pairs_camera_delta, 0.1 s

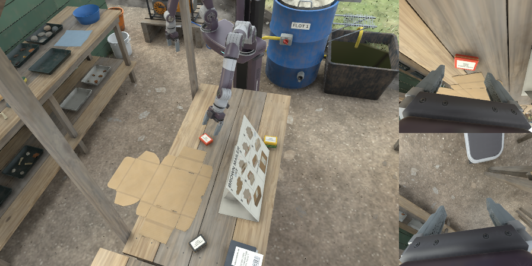R -186 -619 2017, 5 66 75, 61 58 -55, 94. L 61 -28 1598, -30 80 52, 59 59 -56, 94. Base. Camera 1288, -8 -64 -76

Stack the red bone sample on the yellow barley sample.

R: position x=+0 y=+0 z=+0 | L: position x=-10 y=+21 z=+10 rotation rx=+0.2 ry=-0.3 rz=-1.1 | base forward=+0 left=+0 turn_left=+0.0
